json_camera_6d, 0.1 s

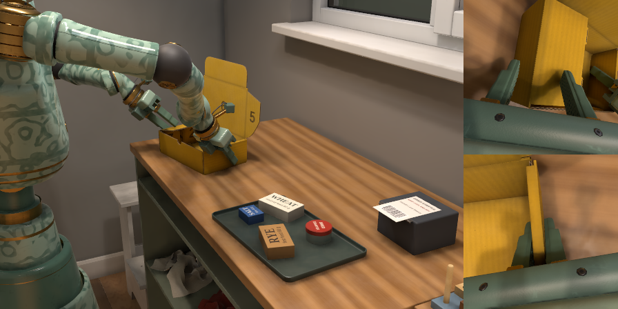R -3 13 1612, 47 62 63, 68 20 -70, 11. L -188 -90 1724, 74 60 31, 51 -19 -84, 53. Base. Camera 605, -3 -94 -35
{"right": {"position": [-0.003, 0.013, 1.612], "rotation": [0.561, -0.760, 0.329, 0.683, 0.200, -0.702], "gripper": 0.011}, "left": {"position": [-0.188, -0.090, 1.724], "rotation": [0.444, -0.777, 0.447, 0.506, -0.194, -0.840], "gripper": 0.053}, "base": [0.000, 0.000, 0.000]}

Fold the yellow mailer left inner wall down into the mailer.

{"right": {"position": [-0.001, 0.025, 1.614], "rotation": [0.541, -0.778, 0.320, 0.696, 0.200, -0.690], "gripper": 0.006}, "left": {"position": [-0.170, -0.086, 1.734], "rotation": [0.465, -0.779, 0.422, 0.524, -0.142, -0.840], "gripper": 0.053}, "base": [0.000, 0.000, -0.001]}
